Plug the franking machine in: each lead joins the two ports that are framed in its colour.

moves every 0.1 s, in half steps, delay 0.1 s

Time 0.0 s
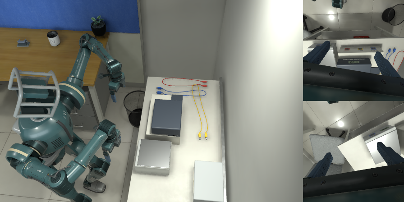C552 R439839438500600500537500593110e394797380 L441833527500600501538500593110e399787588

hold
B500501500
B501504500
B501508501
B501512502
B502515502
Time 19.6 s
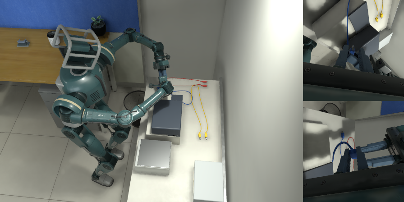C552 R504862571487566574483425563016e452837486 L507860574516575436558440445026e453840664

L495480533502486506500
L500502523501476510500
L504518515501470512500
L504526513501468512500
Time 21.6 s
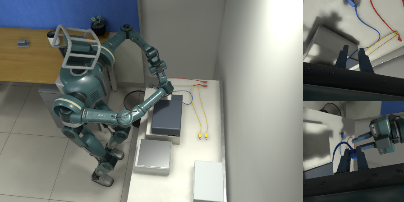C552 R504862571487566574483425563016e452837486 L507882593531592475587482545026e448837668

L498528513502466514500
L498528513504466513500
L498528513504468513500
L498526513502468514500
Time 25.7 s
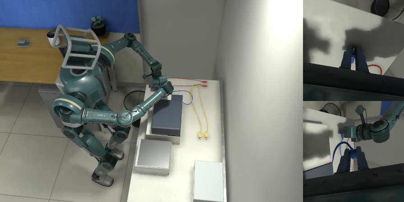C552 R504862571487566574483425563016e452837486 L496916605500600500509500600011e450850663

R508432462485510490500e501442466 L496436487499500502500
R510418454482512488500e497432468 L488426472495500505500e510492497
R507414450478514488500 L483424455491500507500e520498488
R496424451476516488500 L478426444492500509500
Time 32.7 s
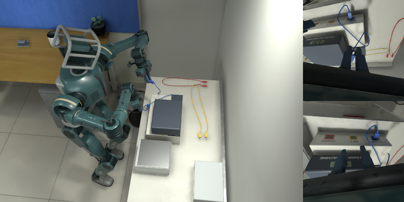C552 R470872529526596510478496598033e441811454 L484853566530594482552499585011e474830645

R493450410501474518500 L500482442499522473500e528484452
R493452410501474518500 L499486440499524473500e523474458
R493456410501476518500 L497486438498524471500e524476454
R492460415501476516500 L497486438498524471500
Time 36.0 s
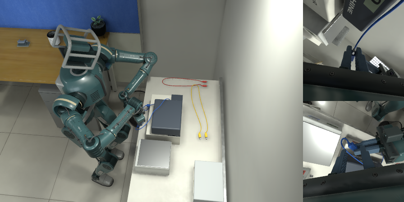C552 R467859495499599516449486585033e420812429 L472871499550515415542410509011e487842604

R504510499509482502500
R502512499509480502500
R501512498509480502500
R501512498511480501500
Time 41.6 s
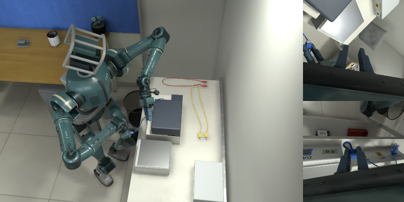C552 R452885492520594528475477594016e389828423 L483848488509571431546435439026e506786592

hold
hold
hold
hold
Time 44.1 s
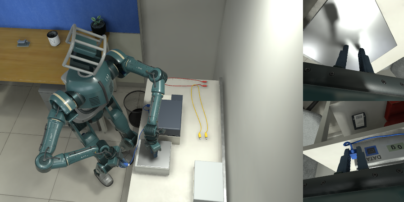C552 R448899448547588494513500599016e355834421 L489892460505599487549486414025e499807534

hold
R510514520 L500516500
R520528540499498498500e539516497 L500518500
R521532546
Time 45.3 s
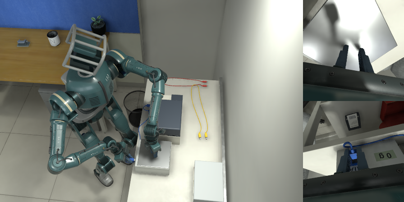C552 R456907459549587495512499599016e369840422 L489892460504599488549487414026e499808534

R522500496
R524498495
R527498494
R526498495
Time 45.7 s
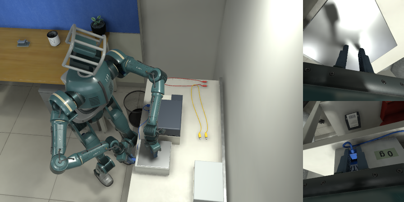C552 R458907459548588495512499599016e372840422 L489892460505599488549487414025e499808534

hold
hold
R513498496
R505498496
R501498498
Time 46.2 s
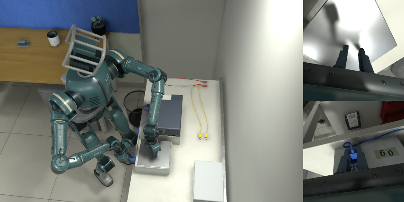C552 R459907459547588495512499599016e372841422 L489892460505599488549487414025e499808534

R498498499
R496498499
hold
hold
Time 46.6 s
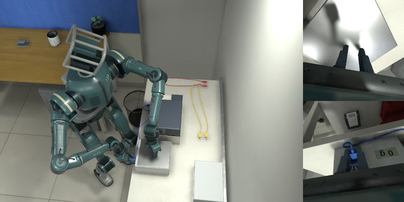C552 R459907459549587495512499599016e371841422 L489892460504599488549487414026e499808534

R498498499500500500514
R498496499 L501514502
R492480500 L501494502
R482462503 L501466502
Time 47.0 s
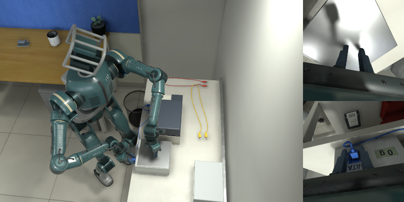C552 R458906459549587495512499599030e371841422 L489892460504599488549487414025e499808534

R473440514e479464493 L505426505498496499500e502456522
R466432528501498502516 L510402514496490499500e505442534
R472442554499496504500 L524404533494482502500e513438552
R481460578499494504500 L537414550492472502500
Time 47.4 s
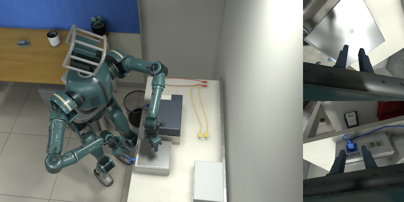C552 R452892465548588496510500599046e368833420 L492873464505599485555485418026e501796542

R493476593499494504500 L542422559492468502500
R503490597501494504500 L542422559492466500500
R515500598501494504500 L544424558492466500500e510454578
R525504595499494504500 L545426562492466500500e505458582
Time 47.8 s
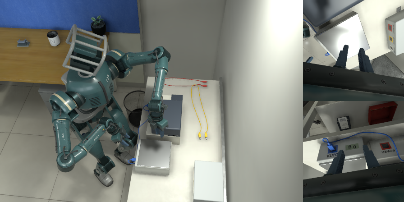C552 R451889484545589498506500600046e381834422 L500858475509598481572480433026e504788555

R538510589499492504500 L546434568492466502500e505468584
R546518582501492504500 L550446573492464502500e504478586
R551522569501494504500 L553464576492464500500e505488590
R547520555501496504500 L553484583492466500500e514512594
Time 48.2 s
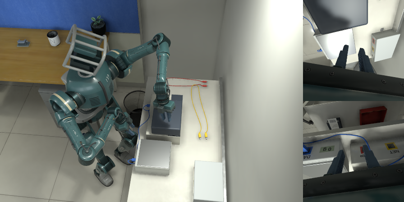C552 R460892503542591500501500600046e405838432 L510845490513596477587477456026e505780574

R536514540501496502500 L554502587492466500500e519532596
R524510526501496502500 L554516588492466500500e519548596
R512504511 L554522588492466500500e514556594
R503500503 L555526590492466502500e508562593
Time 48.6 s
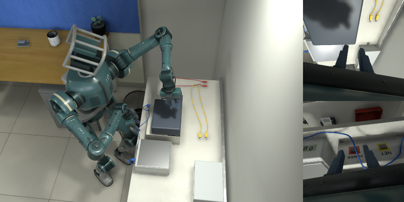C552 R467895511540591501498500600046e416841440 L522846510520595474595475482026e508787596

R500500500 L553526591492466502500e500568589
L553526591492466500500
L554524588492466500500e486570581
L555524590492466500500
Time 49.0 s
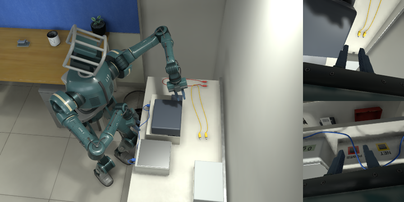C552 R467895511541591501498500600046e416841441 L533851530525593474597476509026e508801616

L555526592494466500500
L553526591494468500500
L553526591492466500500
L554526593492466500500
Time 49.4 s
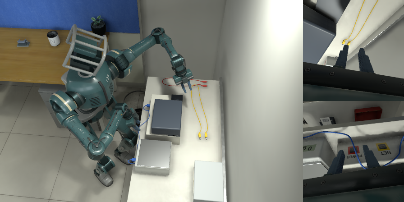C552 R467894511541591501498500600046e416841441 L545857550531592475591478534026e502816631

L554526593492466500500
L553526591492466500500
L552528589492466500500
L552534589492466500500e469536523
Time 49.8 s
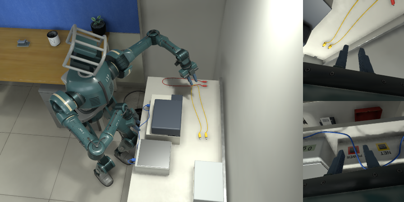C552 R467894511541591501498500600046e416841441 L557863570537590478579482558026e494827641

L551542585492466500500e474534518
L550550581492466500500e475530515
L547560576492466500500
L543568571492466500500
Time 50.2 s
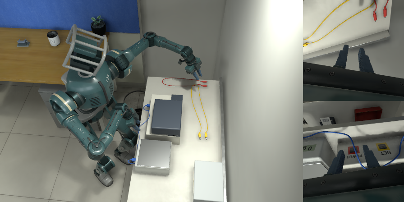C552 R467894511541591501498500600046e416841441 L568873589542589482561487578026e488835645

L542574567492466500500e495490505
L541576563492466500500e504476501
L541576563492468500500e513476494
L540574561491468498500e520472490
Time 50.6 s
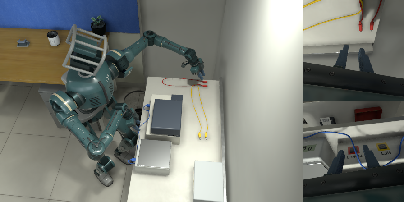C552 R467894511541591501498500600046e416841441 L577889603545588487539493592026e486833646

L537570558492470500500e528472482
L533562549492472500500e533482476
L527546536496480499500e527488478
L515530525498488499500
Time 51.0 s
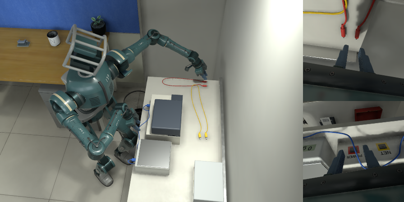C552 R467894511541591501498500600046e416841441 L585904616547588492518499598026e492828642

L507514510
L501504504500498500500
hold
hold
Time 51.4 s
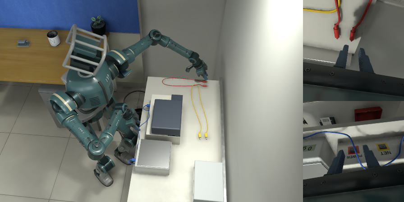C552 R467895511541591501498500600046e416841441 L586907618548588493514500599026e494827640

R508516500 L492510494500494500500
R515532500 L485522490500490500500
R516542499 L485532490500492500500
R518544499 L490532494500496500500
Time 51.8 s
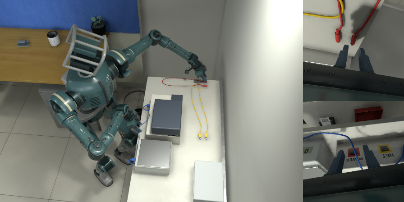C552 R469899511541591501498500600046e416843442 L584910617548588496509500600026e494827640

R516536499 L495528497
R511526501e504508507 L498522501
R506514500 L500512500
hold
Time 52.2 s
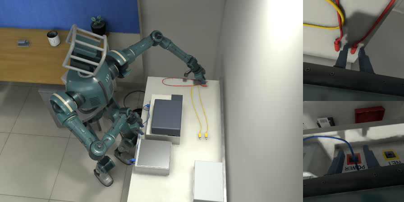C552 R472906511540591501498500600046e417846443 L583916616548588497508500600026e496827638

R500500500
R498500501500500500460 L500500500498500501474
R500500500500500500460
R500500500500500500460
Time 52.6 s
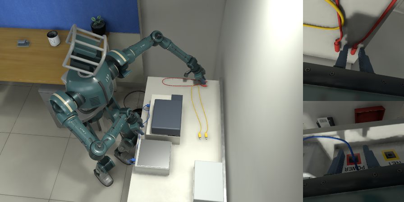C552 R472906511541591501498500600046e417846443 L583916616548588496508500600021e497827638

hold
hold
hold
R500500500500500500461
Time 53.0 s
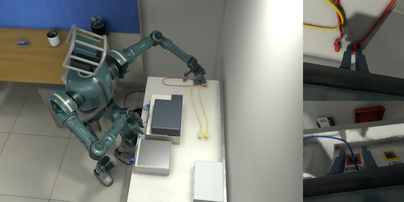C552 R472906511541591501498500600034e417846443 L583916616548588496508500600011e497827638

hold
hold
hold
hold
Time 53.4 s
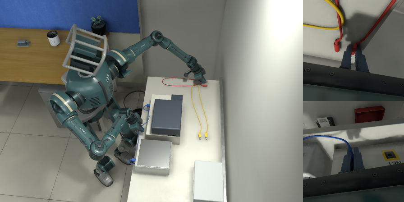C552 R472906511541591501498500600003e417846443 L583916616548588496508500600011e497827638

hold
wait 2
R487506498500498506500 L500490500
R474510495498496513500 L500480500
R465514493499494517500 L498470499
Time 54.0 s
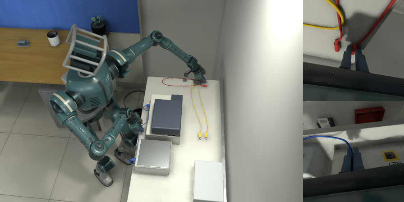C552 R471907510539592501498500600003e416846443 L583915616548588496508500600011e496827638

R459516493500492521500 L495464497
R456516492498492521500 L486462496502502501500
R456516492498492521500 L478462490501504504500
R456516492498492521500 L471468487501506504500
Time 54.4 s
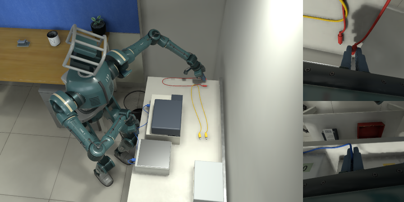C552 R462910509525597501492501600003e415846442 L582907616547588496509500600011e492828642

R459516493498494521500 L466474485501506502500e475498522
R459516493498494521500 L462478484501506504500
R459514493498492521500 L460482484501508504500
R467512495499494517500 L460482482499508504500
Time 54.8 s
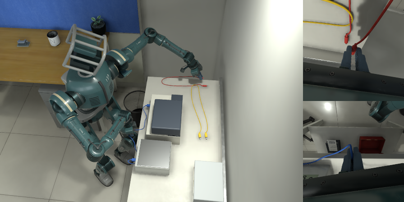C552 R453914507509600500487501599003e414846441 L574901612545589495513499599011e486827647

R478508496499496513531 L460482482499508504500
R489504497 L460482484501508504500
L460480484501508504500
L460480482501508504500
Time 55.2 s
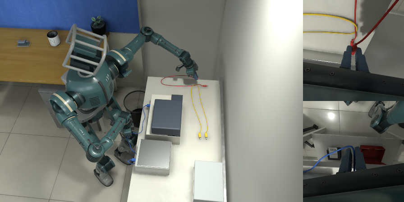C552 R448916506500600500483500599014e413847441 L565897609542590492520499598011e480828650

R500496500 L460482482501508504500
R500478500e505482496 L460482484501506504500
R502458499 L460482482500506506500
R501434496 L462480482499508504500
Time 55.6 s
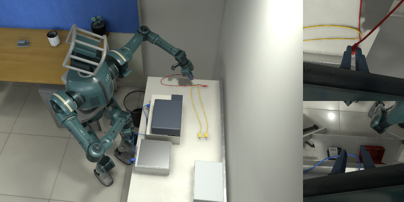C552 R448914506500600500483500599034e414845440 L556893605539591491525499597011e475828653

R496420485501500498500 L460482482501508504500
R488426464502500491500 L460480484501508504500
R481444441501500487500 L460480484501508504500
R477460426502500485500 L462482484501506504500
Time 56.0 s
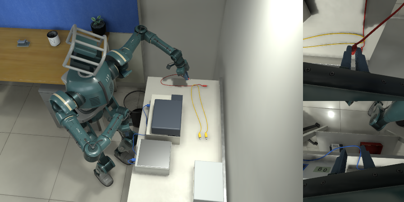C552 R447898502503600501483500599034e410837435 L548888601536593489531499595011e471828655

R474472416504500484500 L466484483501506504500
R471476413504500484500 L471486487501506504500
R471476413503500482500e369476464 L476488490501506502500
R473476414503500482500 L481492493
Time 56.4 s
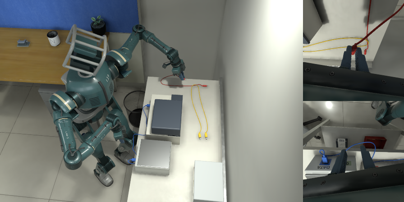C552 R441891484515599503483500599034e387832423 L540885598533594488536499593011e468828656

R472478416501502483500 L488496495499502502500
R474480422502502485500 L496498499
R479482433502500487500
R486486450501500489500 L500500500
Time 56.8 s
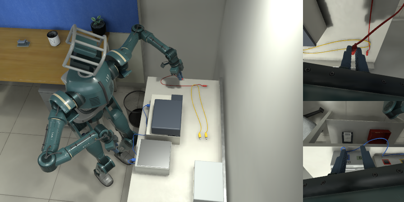C552 R435885464530595505484500599034e353828421 L537883597532594487538500593011e467828657

R489492468500500494500
R496496485
hold
hold
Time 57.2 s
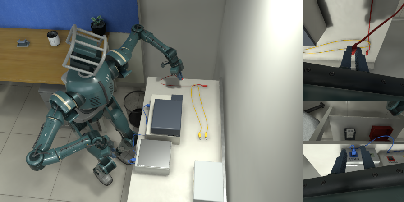C552 R433883458534594506483500599034e347827422 L537883597532594487537500593011e467828657

hold
hold
B498498503
B493493512
B487484524
